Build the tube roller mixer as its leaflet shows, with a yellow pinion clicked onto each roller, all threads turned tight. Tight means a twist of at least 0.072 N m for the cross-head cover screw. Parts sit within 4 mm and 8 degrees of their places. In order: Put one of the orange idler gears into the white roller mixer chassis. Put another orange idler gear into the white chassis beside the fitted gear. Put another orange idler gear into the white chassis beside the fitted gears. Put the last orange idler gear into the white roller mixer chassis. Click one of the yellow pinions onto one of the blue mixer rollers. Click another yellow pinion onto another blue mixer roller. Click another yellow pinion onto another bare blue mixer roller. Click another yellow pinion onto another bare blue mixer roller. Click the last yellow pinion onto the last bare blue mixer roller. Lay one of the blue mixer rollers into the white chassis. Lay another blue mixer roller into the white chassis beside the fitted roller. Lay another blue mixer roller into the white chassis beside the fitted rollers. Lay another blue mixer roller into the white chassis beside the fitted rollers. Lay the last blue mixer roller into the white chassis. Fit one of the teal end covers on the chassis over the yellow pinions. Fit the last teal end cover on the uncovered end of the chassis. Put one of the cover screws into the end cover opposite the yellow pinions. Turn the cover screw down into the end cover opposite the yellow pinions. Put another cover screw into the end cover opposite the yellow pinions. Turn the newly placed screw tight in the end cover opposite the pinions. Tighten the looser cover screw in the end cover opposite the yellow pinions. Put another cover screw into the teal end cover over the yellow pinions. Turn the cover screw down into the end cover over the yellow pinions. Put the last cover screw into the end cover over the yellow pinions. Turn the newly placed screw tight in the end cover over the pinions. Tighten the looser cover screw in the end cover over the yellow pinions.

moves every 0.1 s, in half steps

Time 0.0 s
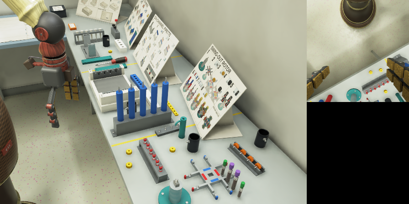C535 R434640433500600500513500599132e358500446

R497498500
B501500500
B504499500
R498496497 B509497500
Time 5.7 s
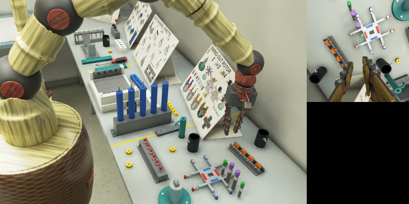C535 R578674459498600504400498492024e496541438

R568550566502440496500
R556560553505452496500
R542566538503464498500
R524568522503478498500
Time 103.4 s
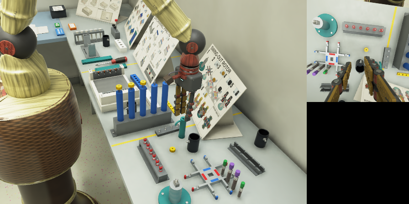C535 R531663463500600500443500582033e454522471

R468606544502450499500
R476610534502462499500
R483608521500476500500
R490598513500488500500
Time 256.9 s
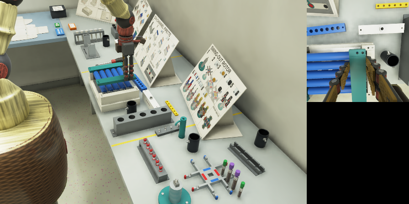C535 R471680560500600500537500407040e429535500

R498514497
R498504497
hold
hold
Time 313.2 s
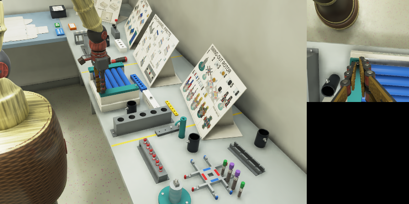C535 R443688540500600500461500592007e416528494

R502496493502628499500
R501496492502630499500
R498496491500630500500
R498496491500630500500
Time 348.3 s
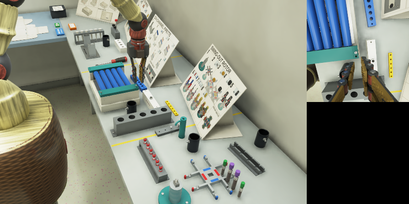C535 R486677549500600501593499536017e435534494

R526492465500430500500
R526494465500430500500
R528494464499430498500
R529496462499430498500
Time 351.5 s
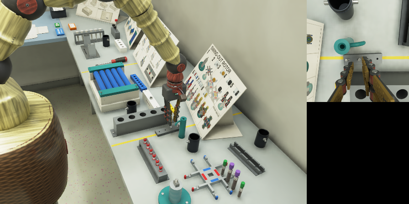C535 R525702504501600500409501459022e464551474

hold
hold
R499500498
R499508498
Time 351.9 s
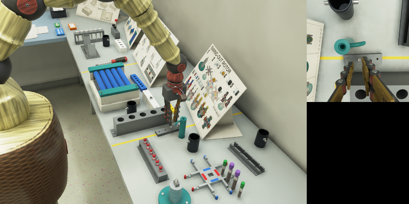C535 R525702504500600500409500459022e464551474

R499518498
R499526498
R500530497
R499524498
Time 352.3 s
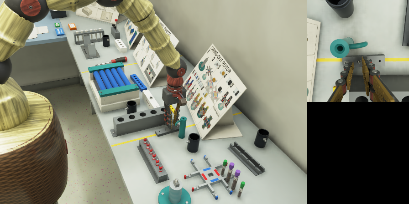C535 R526707504500600500409500459022e465555475

R498514497
R499502498
hold
R498496497500500500486
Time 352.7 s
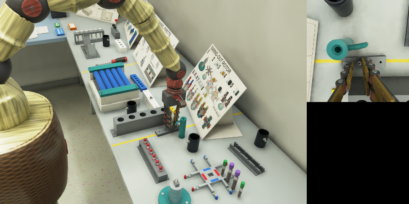C535 R525709504500600500409500459022e466557475

hold
hold
hold
hold
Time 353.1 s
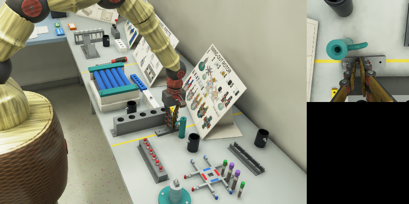C535 R525709504500600500409500459009e466557475

hold
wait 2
R500498497502500499497
hold
hold
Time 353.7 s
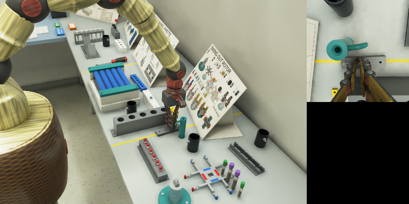C535 R526709504501600500409501459008e466557475

hold
hold
hold
R497496502
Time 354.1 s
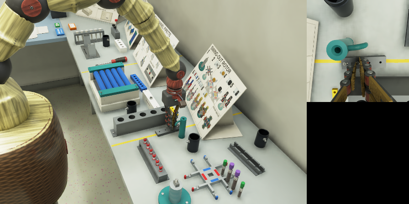C535 R526709504501600500409501459008e466557475

R495490506
R494476505
R496456501
R498428497
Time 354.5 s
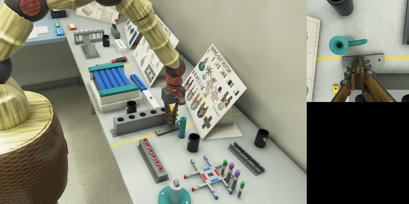C535 R525707505501600500409501459008e464554475

R498404497
R498380504500498500500
R488374514500492503500
R471388545498476501500
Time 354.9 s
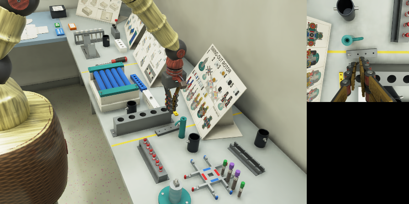C535 R524684506501600501410501457008e457539472

R450416576498458501500
R432452602498446501500
R428478613500440503500
R425494616501438502500
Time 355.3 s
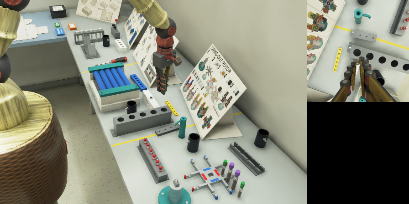C535 R513673524501600500429500430008e447533480

R425498616501438502500
R424496614501438502500
R424496614501438502500
R425496616503438500500
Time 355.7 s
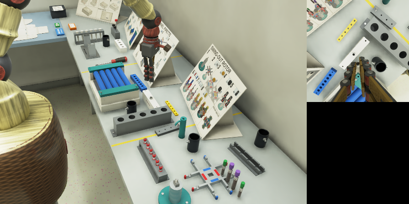C535 R498673548500600499464499407008e440535492

R425498616503438500500
R426496617503438500500
R425498616501438502500
R425496616503438500500
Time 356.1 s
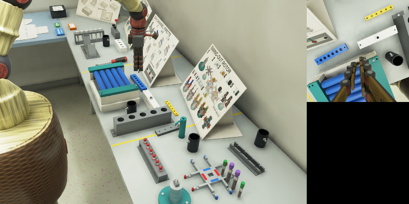C535 R483673572500600499507499400008e433540504

R426496614503438500500
R427496612503440500500
R429498608501442502500
R436502597501448502500
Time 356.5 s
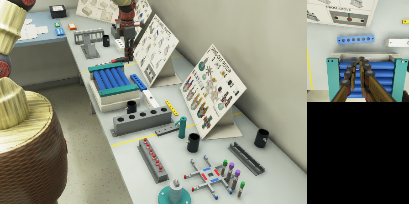C535 R469673595500600500547500412008e426547516

R445508583503454500500
R457518563503466500500
R470526543503476500500
R483528521502488499500
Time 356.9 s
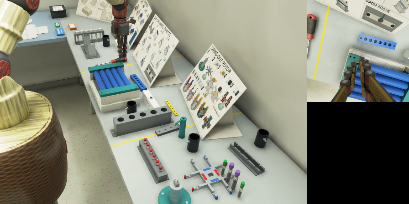C535 R460677610500600500568500427008e422556525

R494522505
R498510497
R500500497503500500500
hold
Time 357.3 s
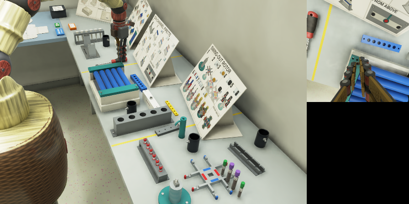C535 R459681611500600500569500428008e422558526

hold
hold
R498498497502504496500
R496498495507508492500
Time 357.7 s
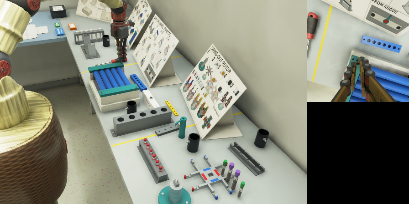C535 R459681611502600501568500427008e421558526

R495500496512516486500
R494500495515520481500
R494500495514520479500
R495500496512516483500
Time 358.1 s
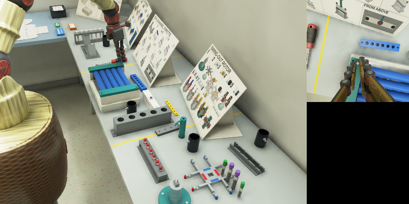C535 R458682610515598510559499419008e417553523

R496500498509512488500
R499500498505508494500
R500496497502504496500
R499496496
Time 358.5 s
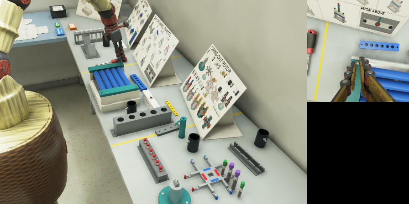C535 R458682611519597512555499416008e415551522

hold
hold
hold
R498498497
R496502495
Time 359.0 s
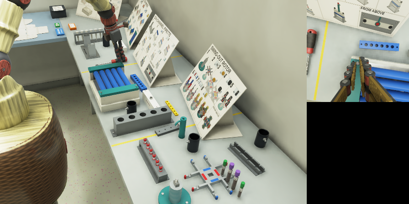C535 R458683611520597512555499416008e414551522

R496506495
R498508497
R498508497
R498508497
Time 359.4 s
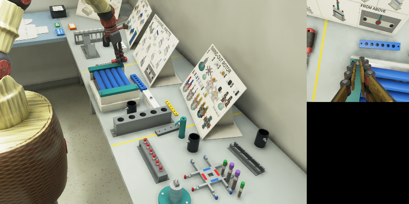C535 R458685610520597512555499416008e415553523

R498508497
R499506498
R499502498
hold
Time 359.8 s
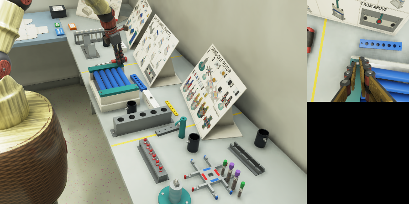C535 R458687611520597512555499416008e415554524

R499496496
hold
hold
hold
R502496499491500514500
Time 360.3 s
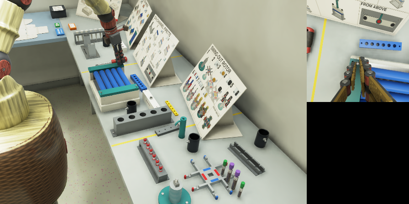C535 R458687610520597512555499416008e415554523

R503498500481500527500
R506498501477502535500
R503498500477500535500
R500494497487500525500
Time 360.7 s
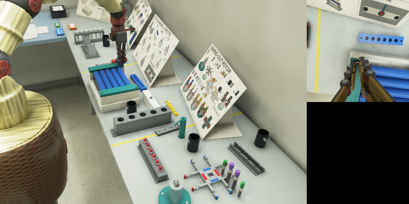C535 R459687611499600498554499416008e422564528

R498494497
hold
hold
hold
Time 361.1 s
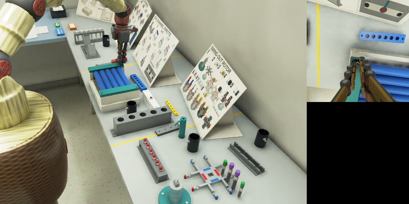C535 R459687611494600496555500416008e424566529

hold
R498500497500500497500
R499504496505500494500
R496506495507500492500
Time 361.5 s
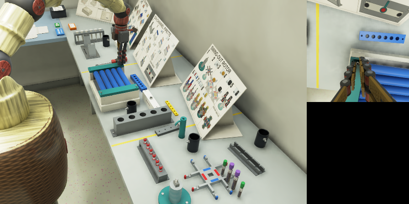C535 R459687611496600497555499416008e423565529

R498506494507500492500
R498508497505500494500
R499496498498500501500
R499496498
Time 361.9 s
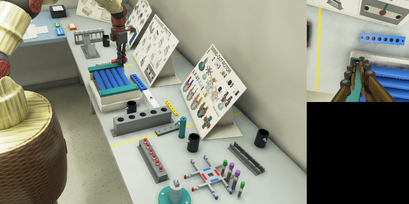C535 R458687611500600500555500416008e422563528

hold
hold
hold
hold
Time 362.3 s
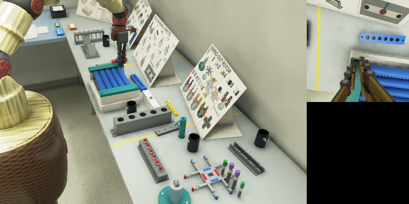C535 R459687611498600499554500416008e423564528

hold
R499494498
R500492500
hold
R502494499
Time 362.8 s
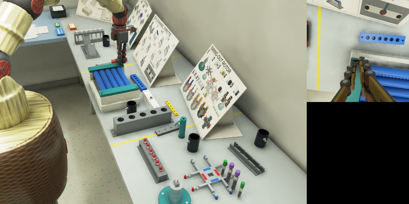C535 R459687611498600498554500416008e423564528

R500500497
R500504497
R498504497
hold
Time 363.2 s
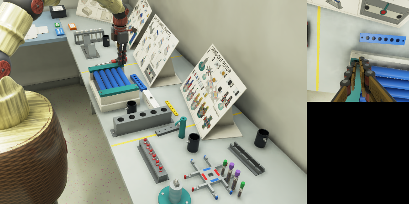C535 R459688611498600498554500416008e423565528

hold
R498498497500500500507
hold
hold
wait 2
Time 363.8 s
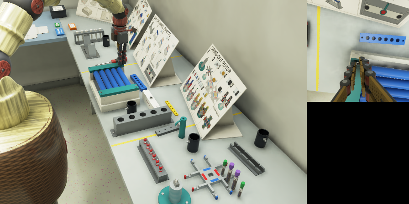C535 R459688612498600498554500416010e423565528

hold
hold
hold
hold
R497498492503500498500
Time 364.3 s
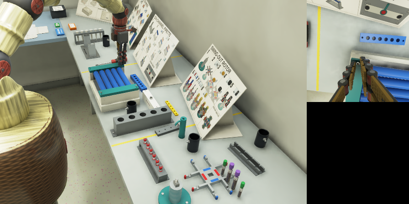C535 R459688612498600499554500416014e423565528

R496496491505500496500
hold
R495494494503500498500
R498494497
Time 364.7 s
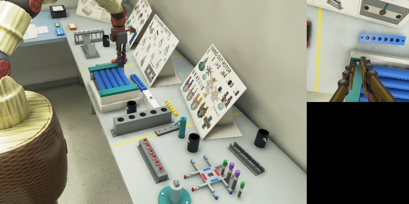C535 R458688611501600501555501416015e422562527

R498494497500500500492
R500496497500500500500
hold
hold
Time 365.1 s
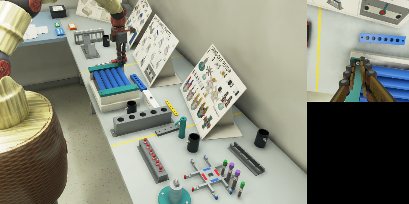C535 R458688611501600501555500416009e422562527

hold
hold
hold
hold
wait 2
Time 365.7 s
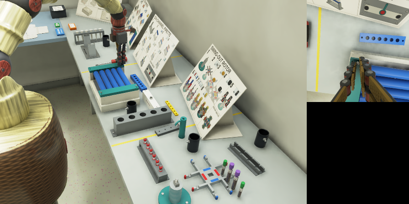C535 R458688611501600501555501416008e422562527

R497496500500546500500
R497496502500592500500
R496496505500620500500
R498496504501620502500
